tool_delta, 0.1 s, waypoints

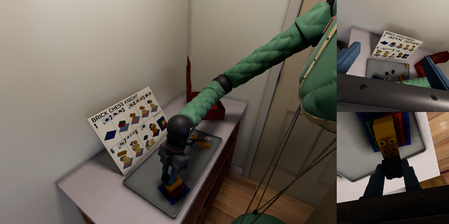R -22 515 405, -23 96 -18, 63 0 -77, 30. L -232 -34 276, -33 64 70, 61 -42 67, 110. Camera 1437, -2 50 87, 100 4 0

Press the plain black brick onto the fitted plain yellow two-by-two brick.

R500500500500500500470 L500499499500500500500
